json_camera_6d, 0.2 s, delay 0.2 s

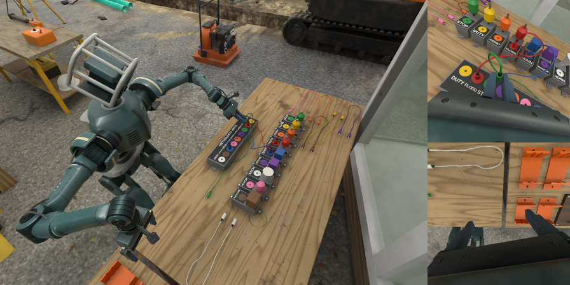R -227 314 746, 4 67 74, -32 71 -63, 110. L 163 -123 1258, 76 58 30, -26 69 -68, 14. Base. Camera 988, -4 -67 -74
{"right": {"position": [-0.227, 0.314, 0.746], "rotation": [0.946, 0.210, -0.248, -0.322, 0.710, -0.626], "gripper": 0.110}, "left": {"position": [0.163, -0.123, 1.258], "rotation": [0.598, -0.438, -0.671, -0.256, 0.689, -0.678], "gripper": 0.014}, "base": [0.000, 0.000, 0.000]}

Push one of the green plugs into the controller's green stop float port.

{"right": {"position": [-0.227, 0.314, 0.746], "rotation": [0.946, 0.210, -0.248, -0.322, 0.710, -0.626], "gripper": 0.110}, "left": {"position": [0.165, -0.101, 1.297], "rotation": [0.568, -0.400, -0.719, -0.290, 0.720, -0.630], "gripper": 0.000}, "base": [0.000, 0.000, 0.000]}
